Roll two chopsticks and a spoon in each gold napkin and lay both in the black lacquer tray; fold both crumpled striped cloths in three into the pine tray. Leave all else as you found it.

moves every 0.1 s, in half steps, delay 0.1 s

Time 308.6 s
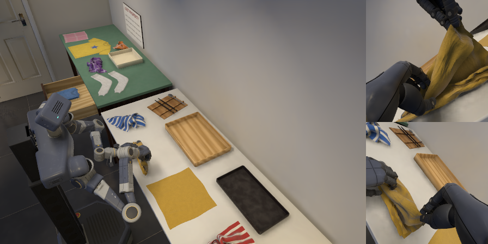C541 R440803513507599512552486584000t514538626i521549625m503547626r488547622l472549609e437795417 L424826539559577527430564469026t515474624i521433625m504432625r487432622l472430609e346812590

L510512504
L506506503
L500502502
hold
hold
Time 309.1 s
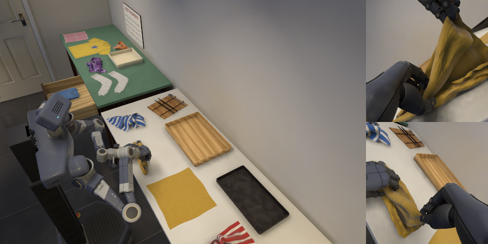C541 R440803513507599512552486584000t514538626i521549625m503547626r488547622l472549609e437795417 L426829541559577526430564469026t515474624i521433625m504432625r487432622l472430609e346811591

hold
Lt500495500i500505500m500504500r500505500l500505500
hold
Li500505500m500504500r500506500l500505500
Lt500496500i500505500m500504500r500506500l501505500
Lt500496500i500505500m500504500r500506500l501505500
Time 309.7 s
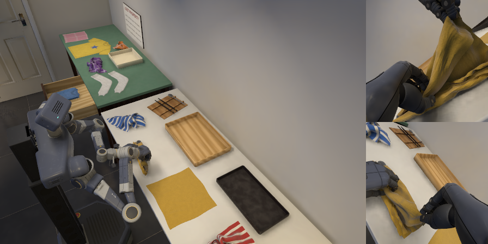C541 R440803513507599512552486584000t514538626i521549625m503547626r488547622l472549609e437795417 L426829541559577526430564469017t515469624i521438625m504437625r487438622l472436609e346811591

Lt500496500i500505500m500505500r500506500l500505500
Lt500496500i500505500m500505500r500506500l500505500
Lt500496500i500505500m500505500r500506500l500505500
Lt500496500i500506500m500505500r500506500l500505500
Lt500496500i500506500m500505500r500506500l500505500
